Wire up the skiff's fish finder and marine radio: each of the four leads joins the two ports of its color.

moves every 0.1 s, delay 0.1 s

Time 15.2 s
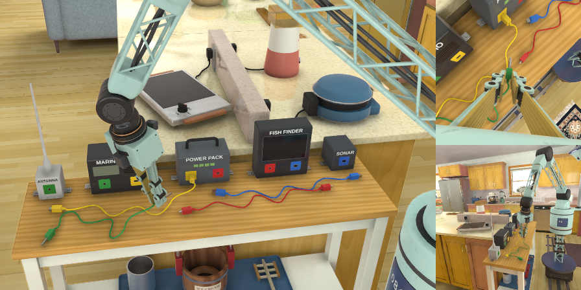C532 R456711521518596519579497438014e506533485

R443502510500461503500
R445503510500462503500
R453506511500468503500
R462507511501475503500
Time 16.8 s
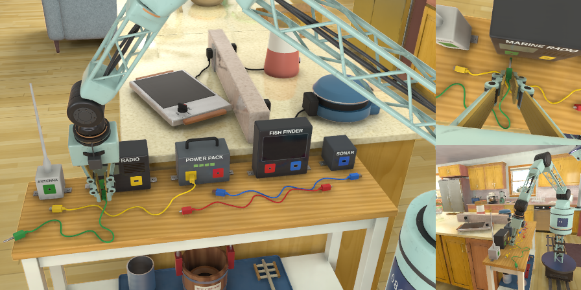C532 R421716531496597525599500517014e498545487

hold
hold
hold
hold
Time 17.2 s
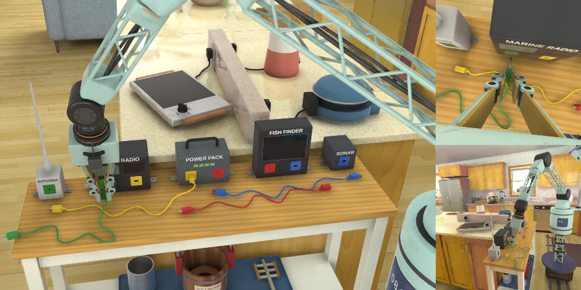C532 R421716531496597525599500517014e498545487

hold
hold
hold
hold
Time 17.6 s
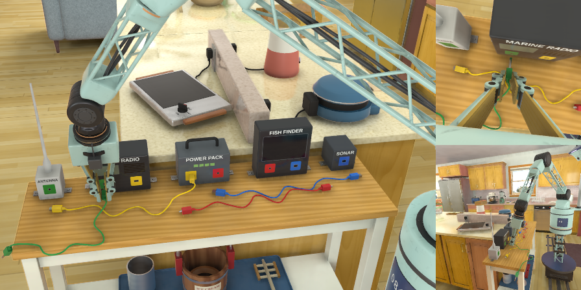C532 R421716531496597525599500517014e498545487

hold
hold
hold
hold
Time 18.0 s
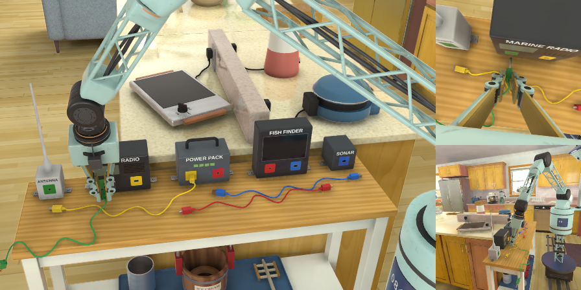C532 R421716531496597525599500517014e498545487

hold
hold
hold
hold
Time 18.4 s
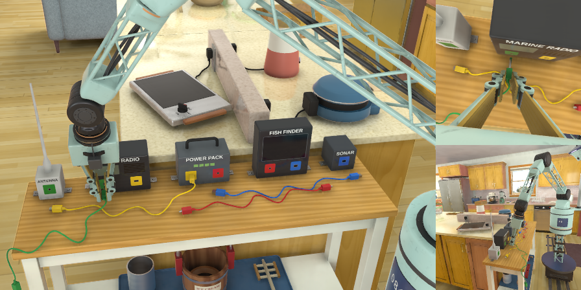C532 R421716531496597525599500517014e498545487

hold
hold
hold
hold
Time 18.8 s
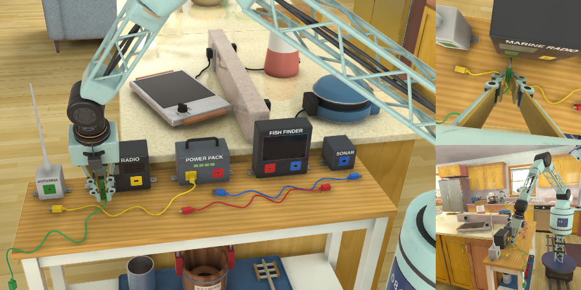C532 R421716531496597525599500517014e498545487

hold
hold
hold
hold
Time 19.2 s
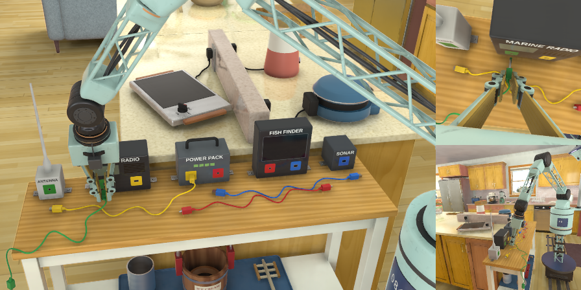C532 R421716531496597525599500517014e498545487

hold
hold
hold
hold
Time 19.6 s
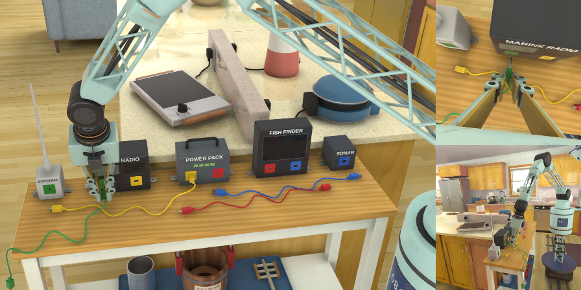C532 R421716531496597525599500517014e498545487

hold
R500500501
R500500503
R499500507
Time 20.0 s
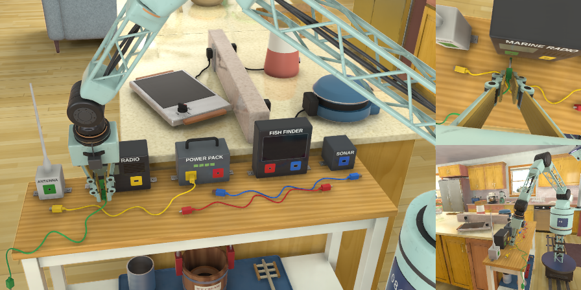C532 R421716531496597525599500517014e498545487

R498499509501499500500
R498499510
R498500511
R498500512
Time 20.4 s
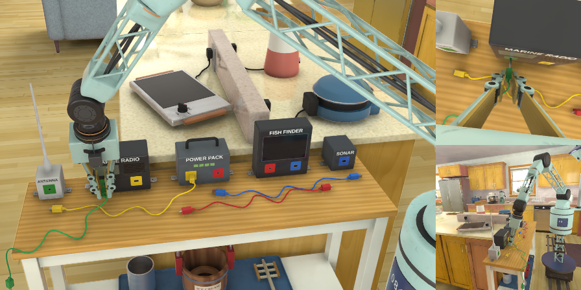C532 R420716535496597526598500518014e498546489

R498500511
R497500513
R497500514
R497500513
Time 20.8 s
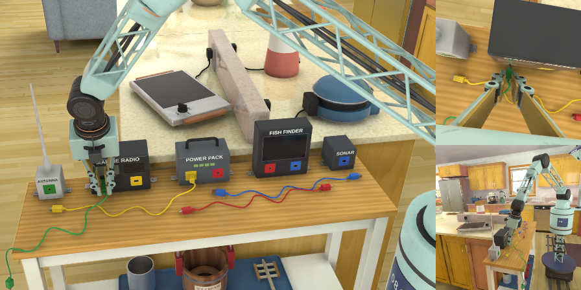C532 R419716538496597525598499518014e498547491

R497500514
R497501512502500502500
hold
R498501507
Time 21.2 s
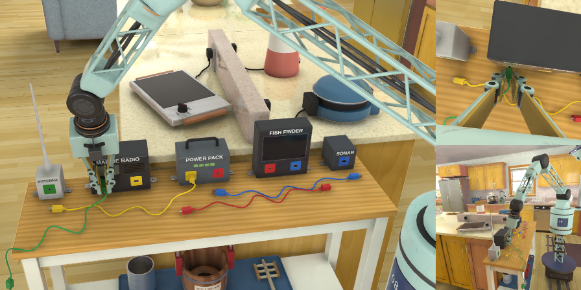C532 R419716540496597524598500518014e498547493

R499500504
R499500502
R500500502
R500500502
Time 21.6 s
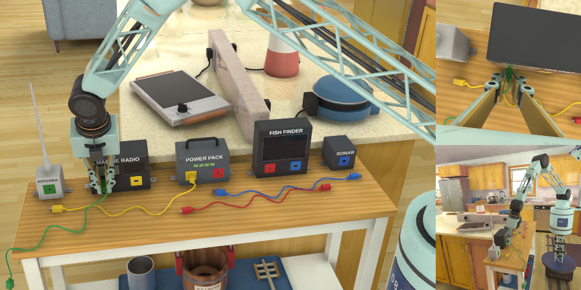C532 R419716540495597525598500518014e498547493

hold
hold
R500500503
R500500504
R499500507
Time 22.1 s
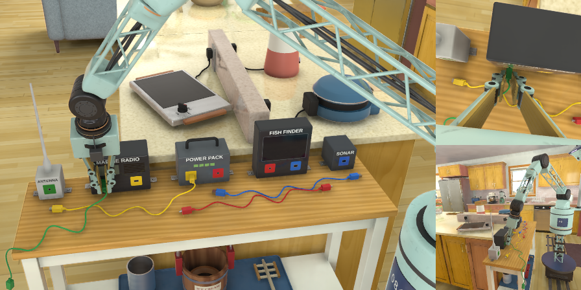C532 R419716540495597526598500518014e498547492

R499500509
R498500510
R498500511
hold
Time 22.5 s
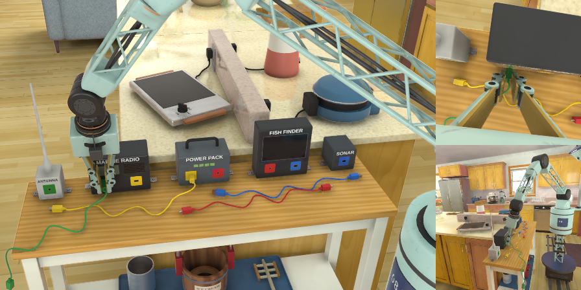C532 R419716541496597524598500518014e498547493

hold
R498500506
R499500503
hold
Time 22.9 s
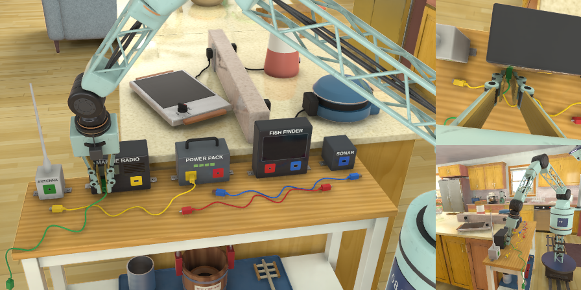C532 R419716541495597524598500518014e498547493

R500500504
hold
hold
R500500502
